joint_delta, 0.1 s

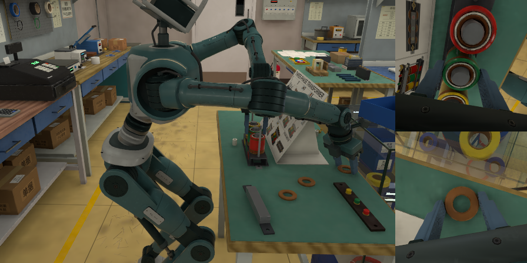R joints 98 33 -117 73 -81 46 9, 635 -187 15, 37 20 -91, 49 -87 0, 51. L joints 115 2 -110 101 113 -69 -1, 353 -56 86, 0 1 -100, -100 1 0, 52. Torso joints 252. Base. Camera 158 -1161 525, -1 93 -37, 100 1 0

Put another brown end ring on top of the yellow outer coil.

R516512503520501512501495 L501501501501501499501516
